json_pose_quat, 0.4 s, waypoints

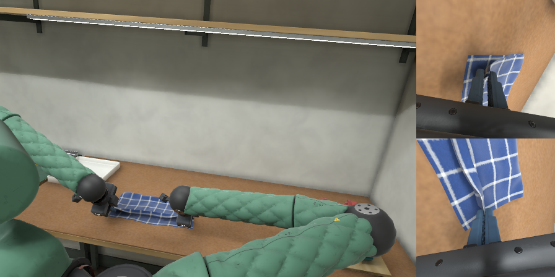R 620 -277 29, 63 -2 -77, 77 -4 64, 2. L 618 19 32, 63 -4 -77, 77 -3 63, 9. Base. Camera -257 -395 680, 93 7 -35, 11 -99 7
{"right": {"position": [0.620, -0.277, 0.029], "rotation": [0.242, 0.682, 0.649, 0.236], "gripper": 0.002}, "left": {"position": [0.618, 0.019, 0.032], "rotation": [0.246, 0.681, 0.650, 0.230], "gripper": 0.009}, "base": [0.000, 0.000, 0.000]}

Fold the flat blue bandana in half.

{"right": {"position": [0.619, -0.276, 0.030], "rotation": [0.275, 0.669, 0.638, 0.264], "gripper": 0.000}, "left": {"position": [0.615, 0.019, 0.031], "rotation": [0.276, 0.669, 0.637, 0.264], "gripper": 0.006}}
